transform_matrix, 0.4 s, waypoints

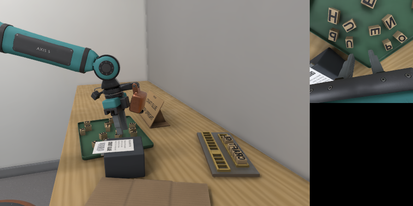R 599 -211 889, 14 -11 -98, 64 77 0, 35. Base. Camera 376 -931 1191, 43 86 -27, 89 -45 -2
matrix: -0.757 0.639 0.136 0.599 0.629 0.769 -0.112 -0.211 -0.176 0.001 -0.984 0.889; gripper: 0.035
base: 0.000 0.000 0.000

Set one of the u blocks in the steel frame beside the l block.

matrix: -0.874 0.441 0.202 0.542 0.429 0.897 -0.102 -0.179 -0.226 -0.003 -0.974 0.871
